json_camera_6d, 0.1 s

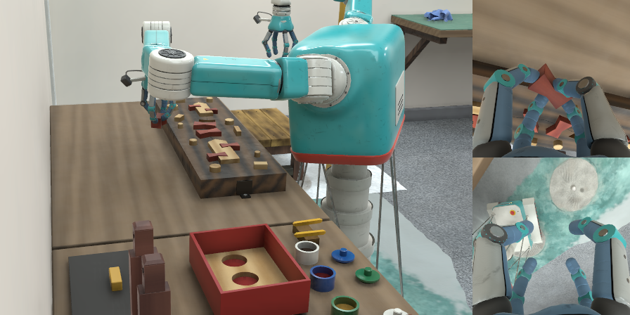R 146 -348 2088, -1 93 36, 95 -10 29, 60, tips 0 -36 123, 36 0 123, 0 37 123, -37 0 124. L -204 -108 1642, -2 93 36, -97 -10 21, 8, tips 0 11 122, 27 0 122, 0 -11 122, -26 0 122. Base. Camera 599, 3 -93 -36
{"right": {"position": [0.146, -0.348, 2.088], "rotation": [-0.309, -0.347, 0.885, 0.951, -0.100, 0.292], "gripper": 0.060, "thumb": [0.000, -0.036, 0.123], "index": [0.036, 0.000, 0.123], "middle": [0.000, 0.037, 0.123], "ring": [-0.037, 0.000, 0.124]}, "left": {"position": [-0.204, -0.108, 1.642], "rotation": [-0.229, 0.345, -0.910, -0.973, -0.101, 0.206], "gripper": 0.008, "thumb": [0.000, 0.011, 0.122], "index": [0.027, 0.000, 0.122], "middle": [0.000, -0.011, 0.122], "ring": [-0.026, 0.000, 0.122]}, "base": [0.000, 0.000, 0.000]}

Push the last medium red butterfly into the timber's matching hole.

{"right": {"position": [0.146, -0.348, 2.088], "rotation": [-0.309, -0.347, 0.886, 0.951, -0.100, 0.292], "gripper": 0.060, "thumb": [0.000, -0.037, 0.123], "index": [0.037, 0.000, 0.124], "middle": [0.000, 0.037, 0.123], "ring": [-0.037, 0.000, 0.123]}, "left": {"position": [-0.177, -0.121, 1.674], "rotation": [-0.497, 0.307, -0.812, -0.868, -0.188, 0.460], "gripper": 0.000, "thumb": [0.000, -0.017, 0.099], "index": [-0.015, 0.000, 0.091], "middle": [0.000, 0.028, 0.082], "ring": [0.018, 0.000, 0.089]}, "base": [0.000, 0.000, 0.000]}
